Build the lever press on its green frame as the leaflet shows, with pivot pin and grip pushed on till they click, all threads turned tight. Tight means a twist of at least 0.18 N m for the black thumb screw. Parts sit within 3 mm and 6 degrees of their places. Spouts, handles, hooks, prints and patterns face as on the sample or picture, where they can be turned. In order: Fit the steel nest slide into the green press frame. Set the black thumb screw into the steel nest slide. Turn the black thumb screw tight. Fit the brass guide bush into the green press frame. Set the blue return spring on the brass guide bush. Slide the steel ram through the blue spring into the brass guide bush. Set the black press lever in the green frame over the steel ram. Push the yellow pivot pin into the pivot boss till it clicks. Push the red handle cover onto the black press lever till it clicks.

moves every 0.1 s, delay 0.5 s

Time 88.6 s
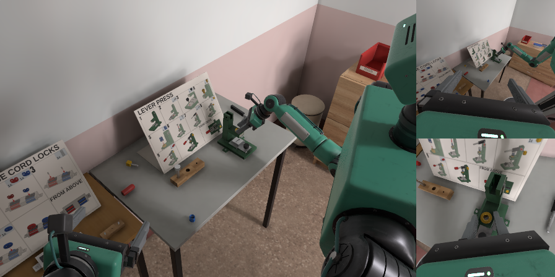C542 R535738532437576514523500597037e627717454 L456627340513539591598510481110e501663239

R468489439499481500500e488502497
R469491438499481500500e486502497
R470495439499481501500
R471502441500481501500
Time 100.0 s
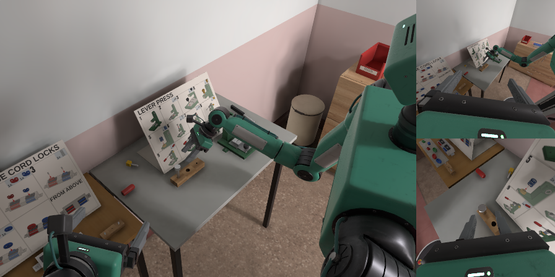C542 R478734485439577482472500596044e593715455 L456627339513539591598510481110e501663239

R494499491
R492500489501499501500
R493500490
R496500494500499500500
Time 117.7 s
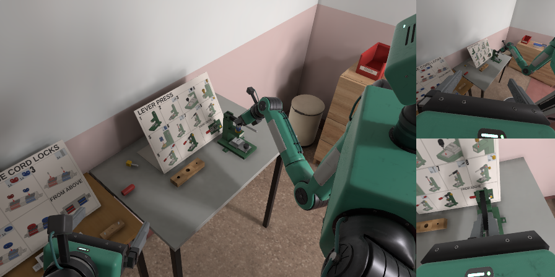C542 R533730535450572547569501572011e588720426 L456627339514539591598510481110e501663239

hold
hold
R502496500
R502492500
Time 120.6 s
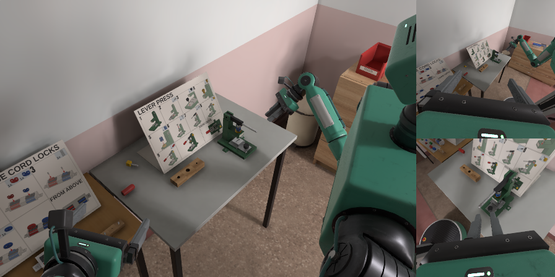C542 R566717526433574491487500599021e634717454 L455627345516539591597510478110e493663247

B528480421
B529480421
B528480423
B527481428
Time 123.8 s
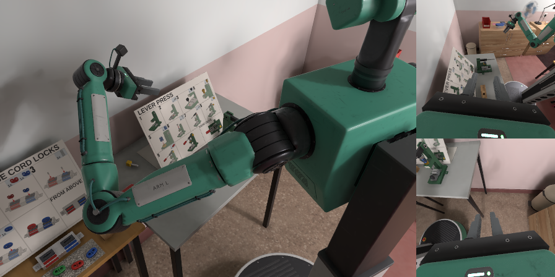C542 R663717555441574532548500588021e674717456 L454655475569555547551510414039e440666370

L473557512497507509500
L474556512497507509500
L475556514497508512500
L476557517497510515500
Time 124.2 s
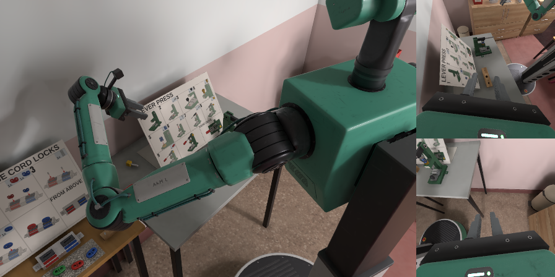C542 R663717555441574533548500588021e675717456 L443680476565568535538510408039e441669376

L477556521498514519500
L478556525498517523500
L479555527499519526500
L479555529501519527500
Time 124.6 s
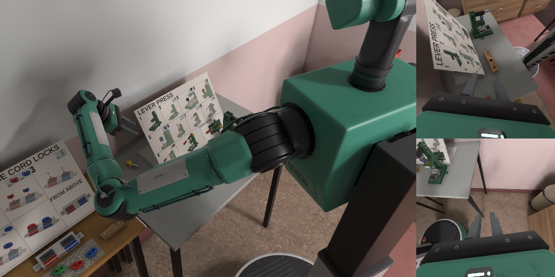C542 R663717555441574532548500588021e674717456 L433701480560576526528510405039e442672385

L480551528503519526500
L481545526505517523500
L486532519505512517500
L492518512504507511500
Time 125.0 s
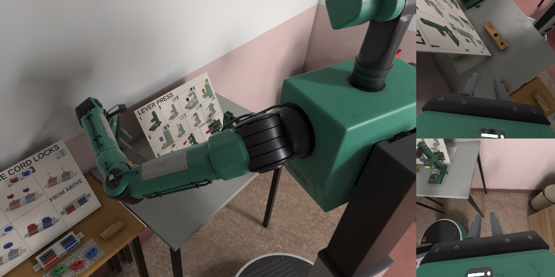C542 R663717555441574532548500588021e674717456 L423726488543589512505511401039e445674401

L497507505
L499501501501501502500
hold
hold
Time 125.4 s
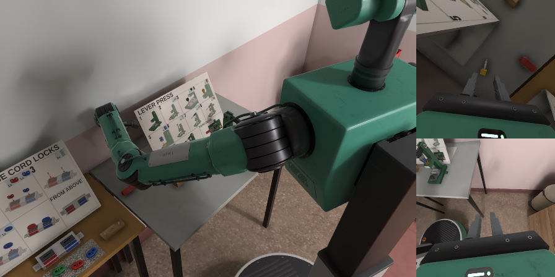C542 R663717555441574532548500588021e674717456 L414750501510599508471510405039e451677416

hold
hold
hold
L501498498
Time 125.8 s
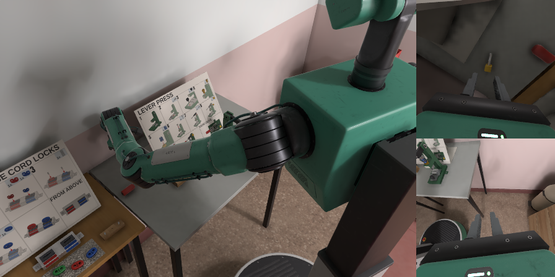C542 R663717555441574532548500588021e674717456 L412753503504599510466510406039e451678416

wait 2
L501499499
hold
L501501499
L501504499
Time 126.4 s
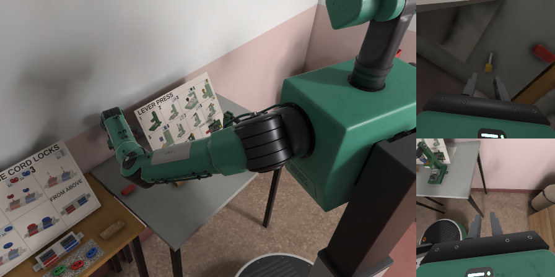C542 R663717555441574532548500588021e674717456 L412753503504599510466511406039e451678416

L501511498500499500500
L500518497500498500500
L500522498500498500500
L500522498
L501520500
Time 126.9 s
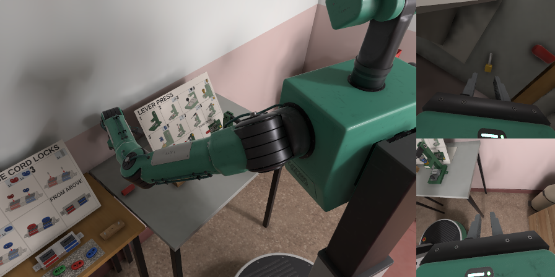C542 R663717555441574532548500588021e675717456 L413754503504599510466511406039e452678416

L501517500
L501513500
L501508500
L501504500
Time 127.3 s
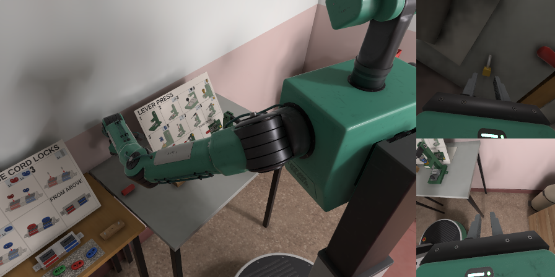C542 R663717555441574532548500588021e675717456 L412763502504599510469510406039e454681419

L500502500500500500471
hold
L501501501501500500500
hold
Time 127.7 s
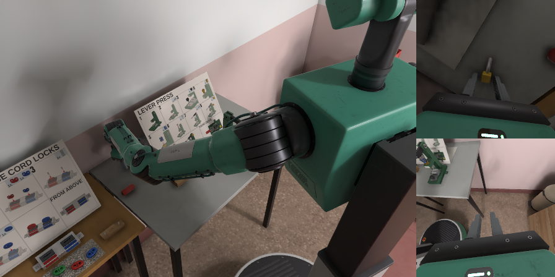C542 R663717555441574532548500588021e675717456 L413769503504599510468510406039e457682423

hold
hold
L502497499
L502493498
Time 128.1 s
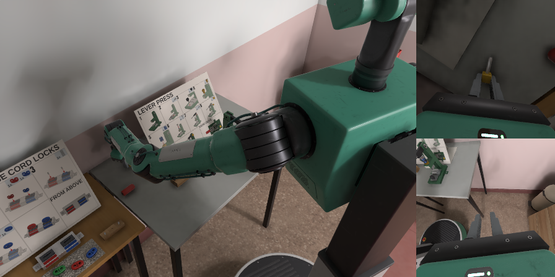C542 R663717555441574532548500588021e674717456 L412769503503600509469510406019e457681424

L504482492500502500500e490497483
L508473484500505500500e484496469
L515466472500509500500
L521463461499512500500
L525461454499515500500
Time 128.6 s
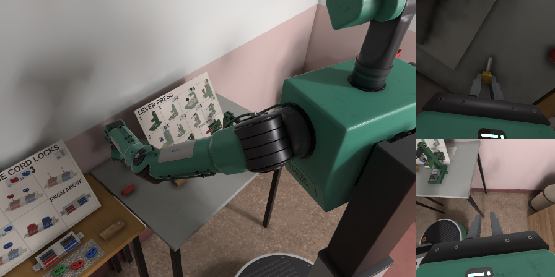C542 R663717555441574532548500588021e675717456 L413768503503599510469510406019e457682422

L528462454499516500500
L533464464499516500500
L538468479498516499500
L544472501498515499500
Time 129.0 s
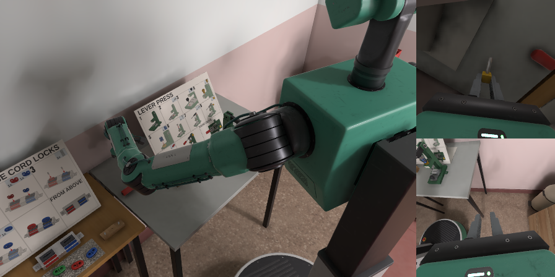C542 R663717555441574532548500588021e674717456 L417757495503599510460510409019e449680402

L550475520499515500500e500501517
L554478531499514501500e503506531
L554479532499513501500e506508536
L554478533499513500500
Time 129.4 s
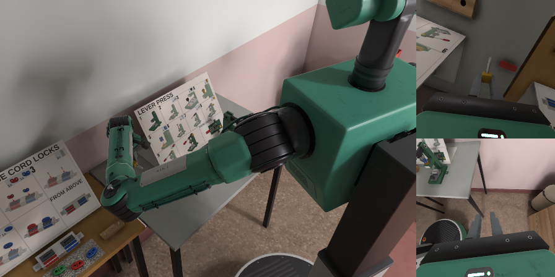C542 R663717555441574533548500588021e674717456 L429742479504600508441509420019e443674383

L554478533500514500500
L554479533500514500500
L554479533500513501500
L553479533500513501500
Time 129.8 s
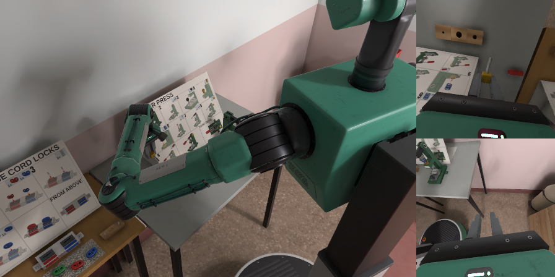C542 R663717555441574532548500588021e674717456 L447733485505600505427507432019e444674389

L553479532500513500500
L553479532499514500500
L553479532500514501500e524493552
L553478533500513501500e520481552
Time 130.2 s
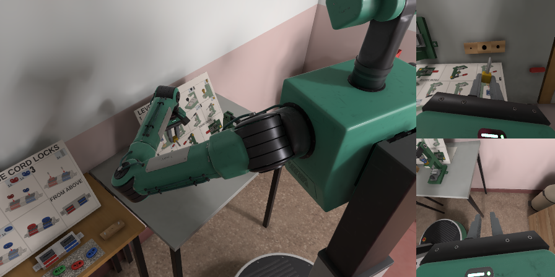C542 R663717555441574532548500588021e674717456 L473724501505600503414506450019e450679412

L553478533500513500500e522477551
L553478533500513500500e528480549
L553479532500514500500e534482548
L552480532500514501500e532473546
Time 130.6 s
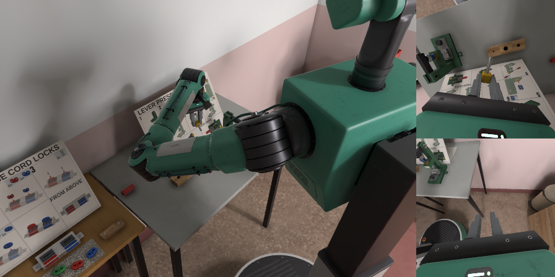C542 R663717555441574532548500588021e674717456 L495715515505600501406505468019e460678432

L550482532501514501500e534471543
L542493531501517500500e536479536
L531509530501522500500
L515530529501527501500
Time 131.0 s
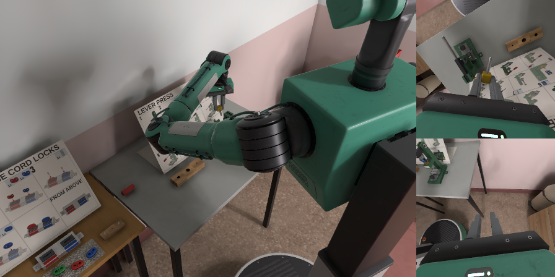C542 R663717555441574532548500588021e675717456 L518706529504600500401504486019e471669453

L504546528501532501500
L496554526501533501500
L493554523502532501500
L491546513501525501500
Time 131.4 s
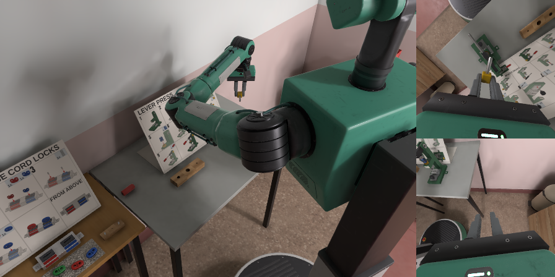C542 R664718555441574532548500588021e674717456 L538702543503600499401503510019e486660468

L491535504501516501500
L492521498
L494510495501502500500
L496503496
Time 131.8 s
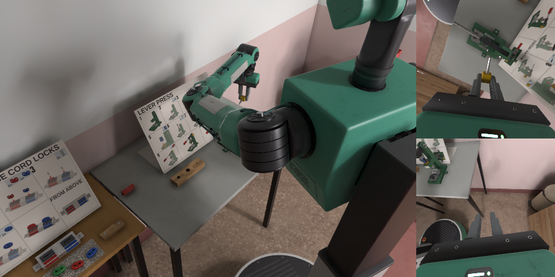C542 R663717555441574532548500588021e674717456 L540721555500600499415501552019e498662473

hold
hold
hold
hold
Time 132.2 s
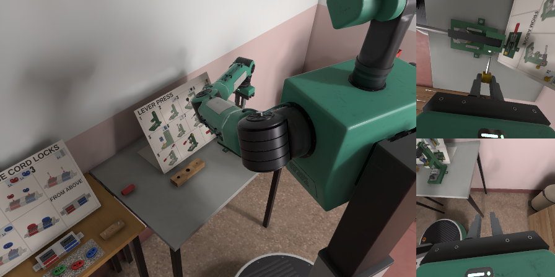C542 R663717555441574532548500588021e674717456 L538734557499600500427499568019e500665472

hold
L498499497
L498499497
hold
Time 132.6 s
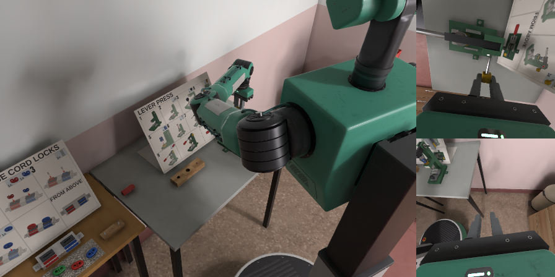C542 R663717555441574532548500588021e674717456 L537734557499600500427499569019e500665472

hold
L500498499
L501498499
L501498499500500499500
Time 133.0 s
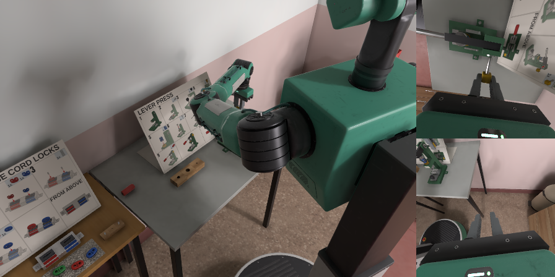C542 R663717555441574532548500588021e674717456 L537734556499600500427499568019e499666472

L499498497
L496499494
L494499492
L492499491
L492499491
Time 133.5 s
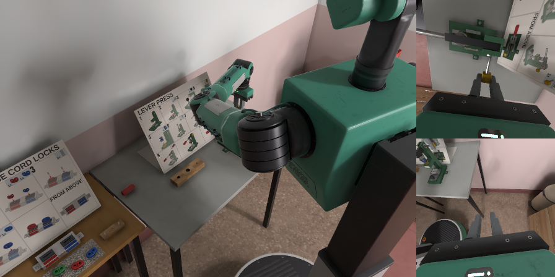C542 R663717555441574532548500588021e674717456 L537734557500600500427500569019e499665472

L494499492
L496499494
hold
hold
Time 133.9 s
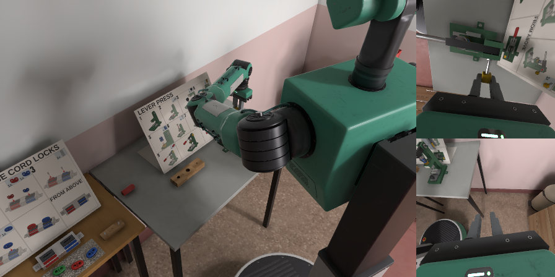C542 R663717555441574532548500588021e674717456 L535734554500600500427500568019e496666470

hold
L496499496
L495499494
L492499491
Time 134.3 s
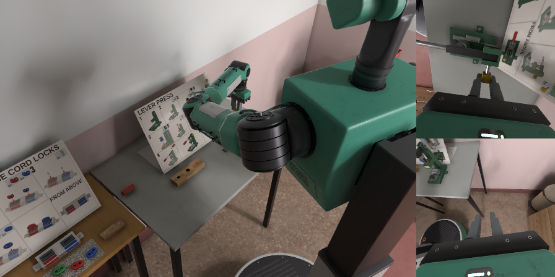C542 R664718555441574532548500588021e674717456 L534734553500600501427500569019e493667469

L490499488
L487499485
L484499482
L486499484
L490499488
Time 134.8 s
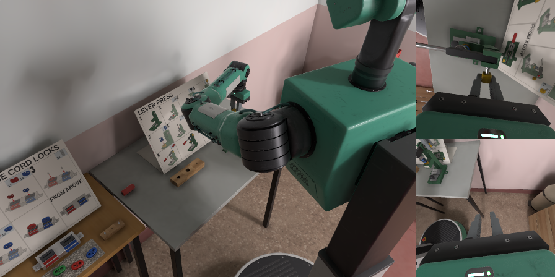C542 R664718555441574532548500588021e674717456 L533734552501600501427500569019e491668467

hold
hold
hold
L492499490
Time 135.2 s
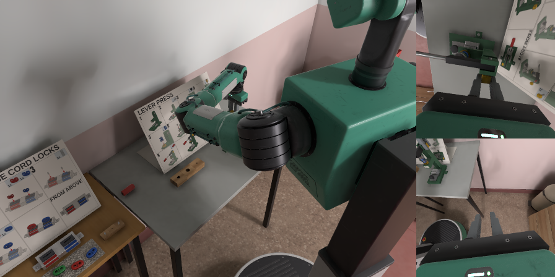C542 R664718555441574532548500587021e675717456 L530734549502600503428500569019e486669464

L494499492
L496499495
L499499498
L500499499
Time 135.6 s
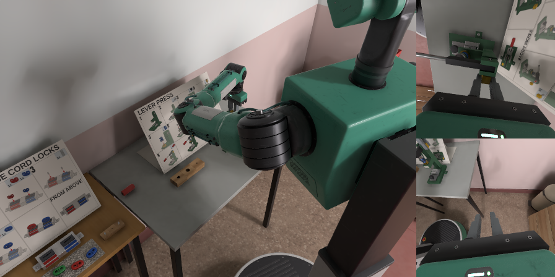C542 R664718556441574532548500588021e675717456 L530734549502600503428500569019e486669464

L500499500
hold
hold
hold
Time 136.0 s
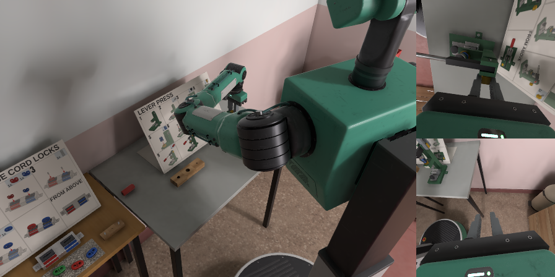C542 R663717555441574532548500588021e674717456 L530734549501600502427500569019e487669465

L501498500
L501498500501500500510
hold
hold
